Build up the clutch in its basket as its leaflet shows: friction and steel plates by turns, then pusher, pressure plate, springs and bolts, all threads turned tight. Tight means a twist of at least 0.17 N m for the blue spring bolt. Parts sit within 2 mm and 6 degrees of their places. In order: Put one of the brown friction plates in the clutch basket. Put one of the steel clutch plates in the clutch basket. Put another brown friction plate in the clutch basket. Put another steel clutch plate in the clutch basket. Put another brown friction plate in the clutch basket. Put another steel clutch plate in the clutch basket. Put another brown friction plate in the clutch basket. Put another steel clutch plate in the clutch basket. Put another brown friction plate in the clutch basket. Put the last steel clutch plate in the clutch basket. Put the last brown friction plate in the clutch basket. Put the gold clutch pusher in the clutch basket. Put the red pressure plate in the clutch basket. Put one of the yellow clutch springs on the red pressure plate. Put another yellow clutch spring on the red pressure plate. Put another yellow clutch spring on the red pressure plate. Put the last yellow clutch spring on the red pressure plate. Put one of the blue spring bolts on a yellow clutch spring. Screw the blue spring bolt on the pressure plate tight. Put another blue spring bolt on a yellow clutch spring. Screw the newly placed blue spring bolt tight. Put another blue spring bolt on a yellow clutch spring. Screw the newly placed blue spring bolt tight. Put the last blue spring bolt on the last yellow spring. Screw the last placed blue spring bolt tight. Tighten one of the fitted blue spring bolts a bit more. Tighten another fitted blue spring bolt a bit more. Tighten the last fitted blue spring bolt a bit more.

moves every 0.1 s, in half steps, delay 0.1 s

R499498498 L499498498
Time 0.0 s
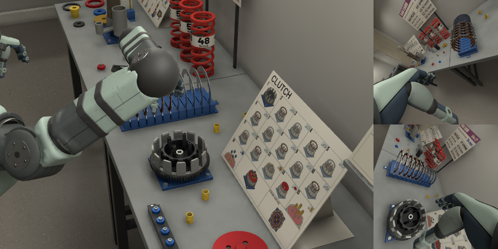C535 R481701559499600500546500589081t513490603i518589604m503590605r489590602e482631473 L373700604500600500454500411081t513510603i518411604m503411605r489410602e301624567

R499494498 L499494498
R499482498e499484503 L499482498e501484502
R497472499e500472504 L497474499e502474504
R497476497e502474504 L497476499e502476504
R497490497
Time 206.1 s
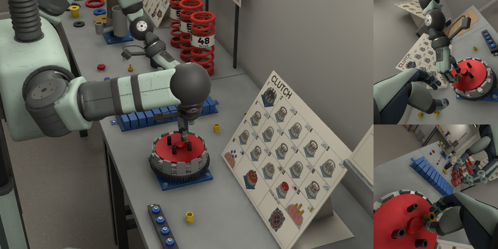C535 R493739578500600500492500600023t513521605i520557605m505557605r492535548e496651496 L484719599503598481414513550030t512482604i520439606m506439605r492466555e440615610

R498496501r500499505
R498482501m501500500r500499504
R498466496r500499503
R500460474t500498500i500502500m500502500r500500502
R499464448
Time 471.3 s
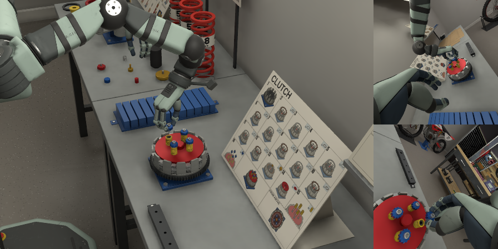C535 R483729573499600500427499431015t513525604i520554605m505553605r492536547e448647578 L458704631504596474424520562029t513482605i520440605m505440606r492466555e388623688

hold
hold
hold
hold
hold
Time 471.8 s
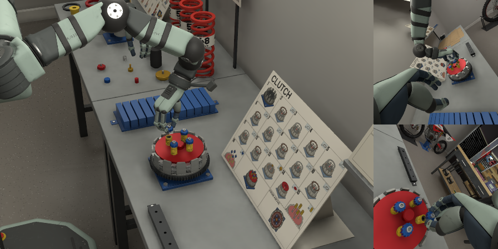C535 R483731575499600500427499431015t513525604i520554605m505553605r492536547e449649579 L458704631504596474424520562029t513482605i520440605m505440606r492466555e388623688

R498500496
R498502494
hold
R496500495
R497498497
hold
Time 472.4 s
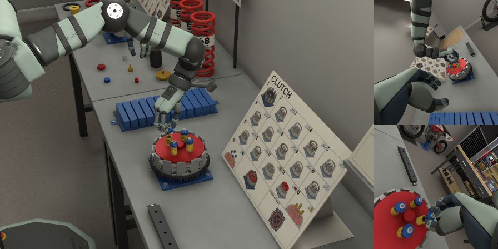C535 R483732574499600500427499432015t513525604i520554605m505553605r492536547e448650579 L459704631504596474424520562029t513482605i520440605m505440606r492466555e388623688

hold
R497508499
R496516500
R496520500
R496520500
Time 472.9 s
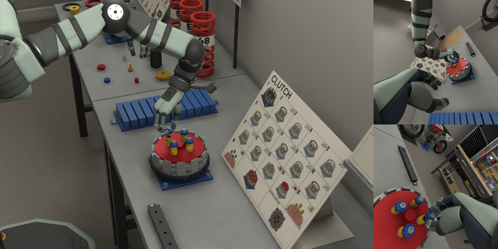C535 R483734574499600500427499432015t513525604i520554605m505553605r492536547e449652580 L458704631504596474424520562029t513482605i520440605m505440606r492466555e388623688

R497512499
hold
hold
hold
R498502496500540500500
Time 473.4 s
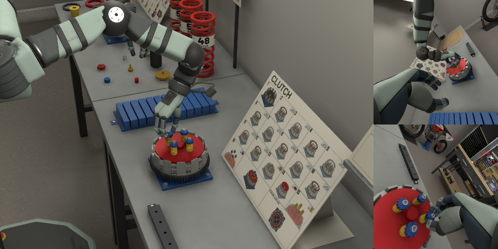C535 R483736575500600500427499432015t513526604i520554605m505553605r492536547e449653580 L458704631504596474424520562029t513482605i520440605m505440606r492466555e388623688

R501502497502580499500t501512497i499493498m499494498
R502500495502598499500t502513496
R500500496500608500500i499492498
R498500496500614500500
R497500497500614500500
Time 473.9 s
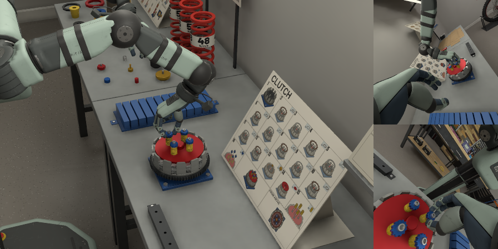C535 R483736574500600500400500495014t512526604i520554605m504553605r492536547e458650558 L458704631504596474424520562029t513482605i520440605m505440606r492466555e388623688

R497500497500614500500
R497500497500614500500
R497500497500614500500e479452437
R495500498500614500500
R495500498500614500500
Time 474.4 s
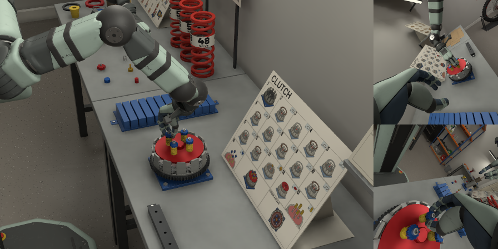C535 R483736574500600500449500586014t512526604i521554605m504552605r492536547e455638539 L459704631504596474424520562029t513482605i520440605m505440606r492466555e388623688

R495502498500614500500
R496502500499616498500t505512496
R496500500497616499500
R496500500498608501500
R496500500500598500500
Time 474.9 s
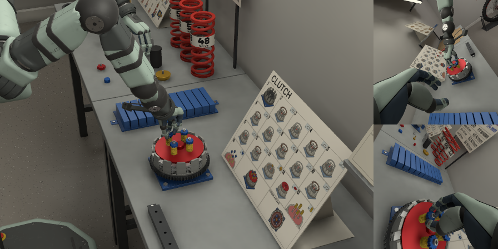C535 R483736574500600500554500584014t513526604i521554605m504552604r492536547e447626533 L458704630504596474424520562029t513482605i520440605m505440606r492466555e388623688

R496500500499590498500e494488553
R496500502499584498500e498498562
R496498502499580498500
R496498502499580498500
R499498503499588498500
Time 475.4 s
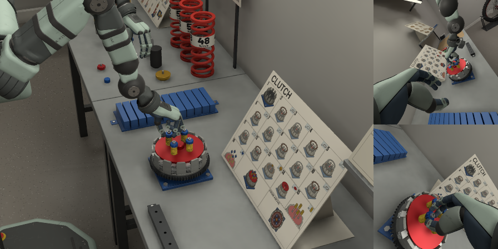C535 R483736574499600500599501516014t514526604i521554605m504552604r492536547e445622550 L459704630504596474424520562029t513482605i520440605m505440606r492466555e388623688

R499498503499594498500
R501498502499602498500
R501498502499610498500
R503498501499614498500
R502498499499616498500t502513496i498492497
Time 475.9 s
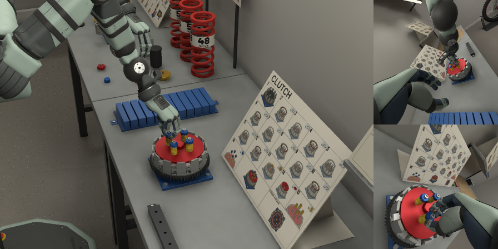C535 R482737574499600500572501431014t513525604i521553605m504551604r492536547e442628572 L458704631504596474424520562029t513482605i520440605m505440606r492466555e388623688

R502498499499616498500m501496499
R502498499500616500500
R501498497500616500500
R501500497499616498500
R501500497501614497500e524560496
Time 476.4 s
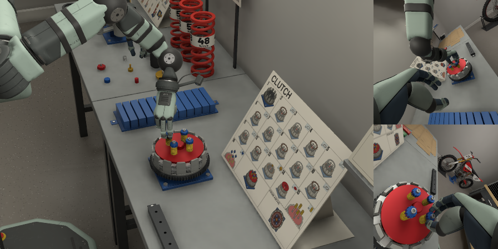C535 R483737575499600500471500404015t511525604i520553605m505552605r492536547e448644576 L458704631504596474424520562029t513482605i520440605m505440606r492466555e388623688

R501500497501614497500t505513497m500495498e526544474
R500500496500614500500e531536452
R500500496500612500500t505511497i499493498e536520421
R500498496500576500500t502505499i499497499m500498499
Rt499500499i499500500m500501500
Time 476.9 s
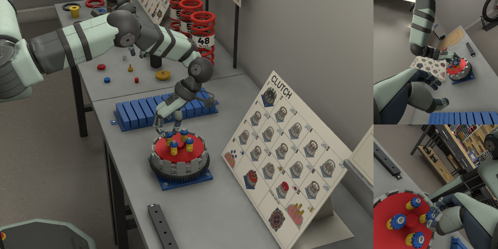C535 R483737575500600500402500480015t512526604i520553605m505552605r492536547e457654565 L458704631504596474424520562029t513482605i520440605m505440606r492466555e388623688

R498496496500506500500t499499500i500501500
R497496497t500499500m500501500
R497494497t500499500i500501500
R497494497502498499500t500498500i500502500m500502500
R497494499502462499500t500496500i500503500m500503500
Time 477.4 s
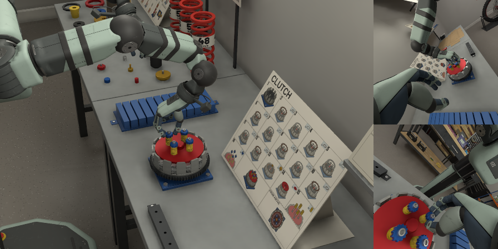C535 R483736575499600500400499493019t511524604i520555605m505555606r492536547e458654561 L459704631504596474424520562029t513482605i520440605m505440606r492466555e388623688

R497490499500414500500t500497500i500502500m500503499
R496490502500392500500
R494494502500388500500t501499500m500502500r500499503
R496498500499388498500i500501500r500499504
R498498496499388498500t501499500r500500505
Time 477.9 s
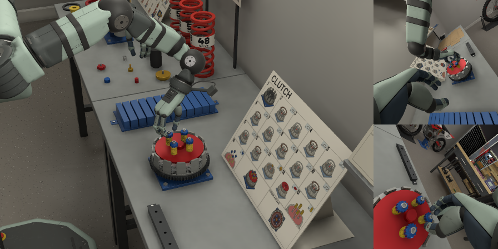C535 R483734575499600500433500426025t511521604i520558605m505559605r492536547e449645576 L458704631504596474424520562029t513482605i520440605m505440606r492466555e388623688

R498498496500388500500i500501500r500499505
R497500497500390500500r500499504e468452503
R497500499500388500500t500499501r500499503e477454488
R499498498500386500500e486456473
R499498498500386500500r500500501e495460463
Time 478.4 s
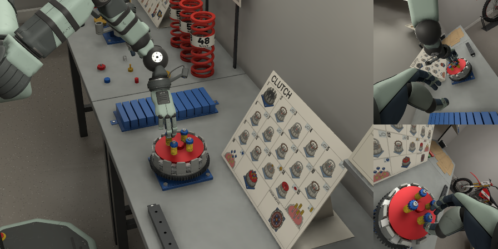C535 R483735574499600500534500406027t512520604i520559605m505560605r492534554e439631579 L458704631504596474424520562029t513482605i520440605m505440606r492466555e388623688

R499500498500388500500r500500501
R499500498502396499500
R499498498502402499500
R499498498500408500500
R498500496500416500500
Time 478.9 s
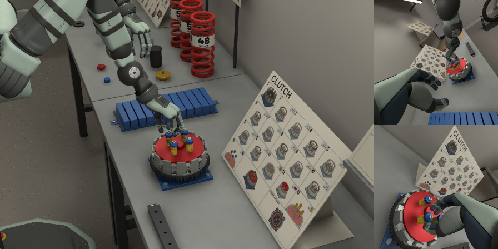C535 R483734574499600500598501481028t512519605i520559605m505560605r492534555e439621566 L458704631504596474424520562029t513482605i520440605m505440606r492466555e388623688

R498500496502422499500
R501500497503422501500
R501500497501418502500
R501500497500414500500
R500500500500404500500
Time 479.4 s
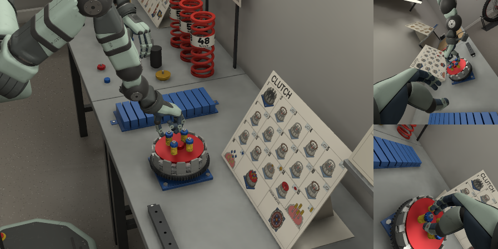C535 R483735574499600500578501563028t512519605i520559605m505560605r492534555e446623533 L459704631504596474424520562029t513482605i520440605m505440606r492466555e388623688

R500500500500394500500
R500498500501388502500
R500498500501386502500
R500500500500386500500
R498500501500388500500
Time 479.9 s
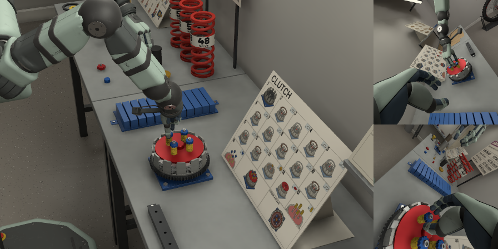C535 R483734574500600500497500600028t512519605i520559605m505560605r492534555e450630531 L459704631504596474424520562029t513482605i520440605m505440606r492466555e388623688

R498498501501388502500
R496498502501386502500
R496500500500388500500
R496500500500388500500
R496504502500388500500
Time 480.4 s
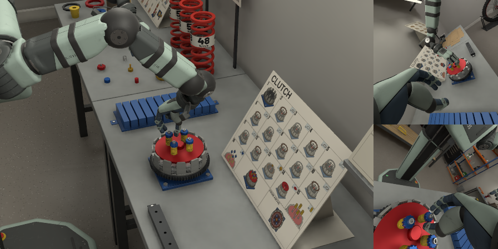C535 R483735574500600501410500543028t512519605i520559605m505560605r492534555e457644547 L459704631504596474424520562029t513482605i520440605m505440606r492466555e388623688

R496506502500388500500t501502500m500499500
R496508502499392498500t501506500i500496500m500495500
R496508500499398498500t500506500
R496504500500426500500t500506500i500496500m500495500
R497498499500468500500i500496501m500500499
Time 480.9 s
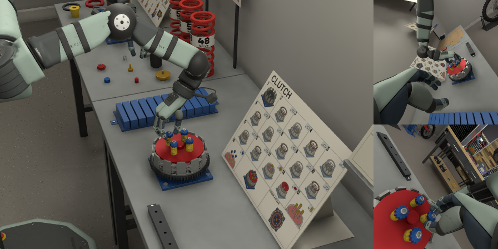C535 R483737574500600501418500442020t513523605i520556605m505556605r492534555e452652575 L459704631504596474424520562029t513482605i520440605m505440606r492466555e388623688

Rt500504499i499498500m500498499
R500500496t501509497i499495498m500495498r500500498
Rt502513495i499494497m500493498
R497500497498528501500t502512496r500500497
R498500496498574501500t502513495i499493498
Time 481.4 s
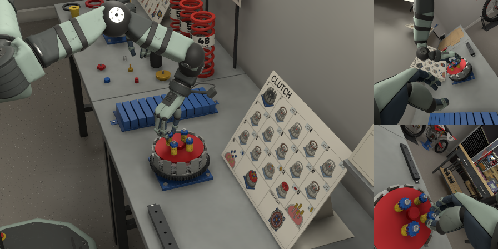C535 R483737575500600501427500431016t512527604i520555605m505555605r492534554e449653580 L459704631504596474424520562029t513482605i520440605m505440606r492466555e388623688

R500500496500602500500r500500498
R498498494502610499500r500500498
R497498497499612498500t502513496m499493497r500500498
R497500497500614500500
R497500499500614500500r500500498
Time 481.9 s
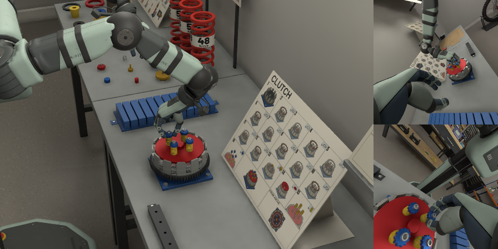C535 R483737574500600500401500515015t512527604i520555605m505555605r492534551e458649553 L459704631504596474424520562029t513482605i520440605m505440606r492466555e388623688

R497498499500612500500
R496498500499612498500e479450435
R496500500499612498500m500494498r500501498
R496498500499612498500
R497498499499612498500
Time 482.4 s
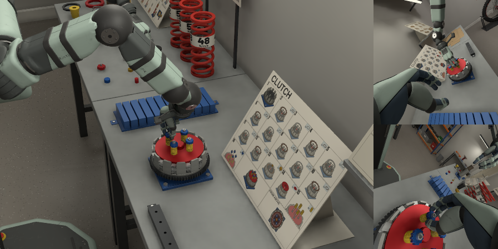C535 R483737574499600500468500595015t512527604i520555605m504554604r492534549e454636535 L459704630504596474424520562029t513482605i520440605m505440606r492466555e388623688

R498500501499612498500
R498500501499612498500r499501499
R498498501499608498500
R498498501499598498500
R500498500499590498500e495486563
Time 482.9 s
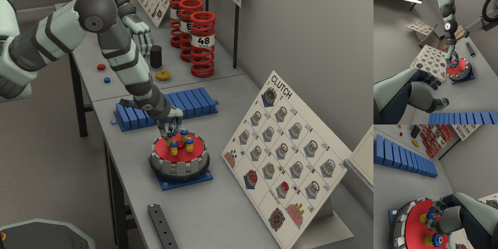C535 R483737574499600500568501573015t512527604i520555605m504554605r491536547e447625533 L458704631504596474424520562029t513482605i520440605m505440606r492466555e388623688

R500498500499584498500
R500498500501580497500
R500498500499580498500
R502498499500586500500
R502496499500594500500
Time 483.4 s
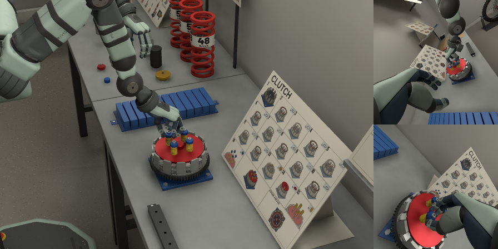C535 R482737574499600500600501502015t512527604i520555605m504553604r491536547e444623557 L458704631504596474424520562029t513482605i520440605m505440606r492466555e388623688

R502496499499602498500
R504498498499610498500m501495498e505538548
R504498498499614498500
R503498497499616498500
R503498497500616500500
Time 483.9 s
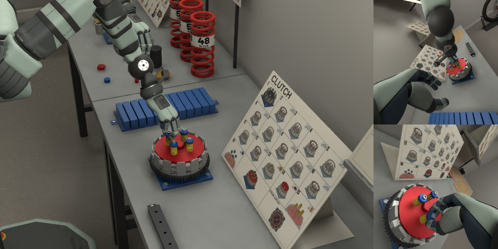C535 R483737575500600500557500418015t511526604i520553605m505553604r491536547e443631574 L458704631504596474424520562029t513482605i520440605m505440606r492466555e388623688

R503498497502616499500t505515495
R502498495502616499500
R500498496500614500500
R500498496500614500500e520558500
R500498496502616499500
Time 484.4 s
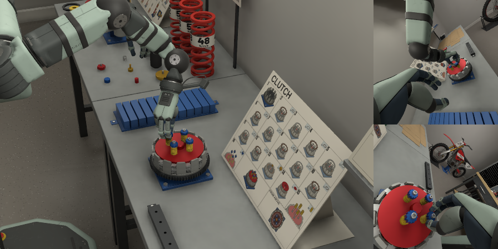C535 R483737575500600499454499411015t511526604i520554605m506554605r491536547e450648576 L459704631504596474424520562029t513482605i520440605m505440606r492466555e388623688

R499498494502614499500e533538451
R499500494502612499500t504513496m499495498e538516416
R499498494503580501500t502506498i499497499m500498499
R498496494503534501500t499500500i500501500m500501500
R498494496t500499500
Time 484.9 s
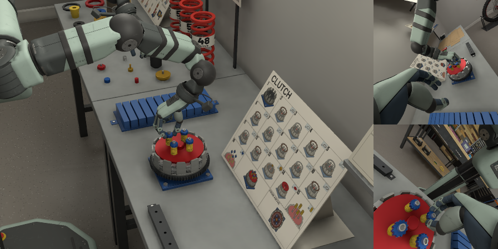C535 R483737575500600499400500492016t512526604i520554605m505554605r491536547e458655562 L459704631504596474424520562029t513482605i520440605m505440606r492466555e387623688

Ri500501500m500501500
R497494497t501499500i500501500
Rt500498500i500502500m500501500
R499494498502466499500t500496500i500504500m500503500
R497490499502418499500t500497500i500502500
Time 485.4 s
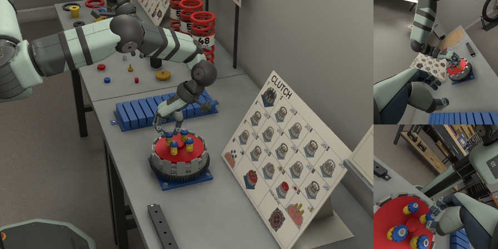C535 R483736574500600500401500489021t512524604i520557605m505557605r491536547e457653564 L459704631504596474424520562029t513482605i520440605m505440606r492466555e388623688

R496490502500394500500
R496494502500388500500t500498500r500499502
R497496499500388500500t501498500r500499504
R498498496500388500500i500501500r501499504
R497500497500388500500r501499505
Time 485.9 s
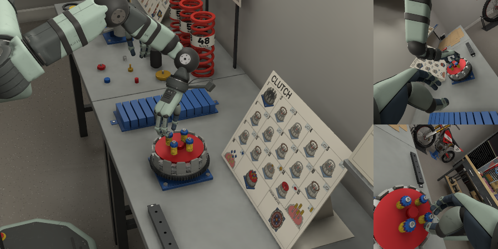C535 R483735575500600500448500414026t512520604i520559605m505559605r491535548e447643578 L458704631504596474424520562029t513482605i520440605m505440606r492466555e388623688

R497498497500388500500m500501500r500499505e463448510
R497498499500388500500r500499504e476452491
R497500499500388500500e490458472
R499500498502388499500r500500501e496462460
R501498497502386499500
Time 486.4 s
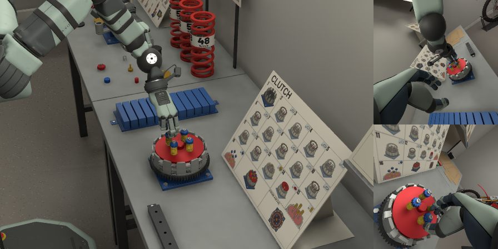C535 R483735575499600500551500414028t512519604i520560605m505560605r492534555e439629578 L458704631504596474425520562029t513482605i520440605m505440606r492466555e388623688

R499498498500392500500
R497498499500402500500
R499498498502408499500
R498500496502416499500
R500500496502422499500
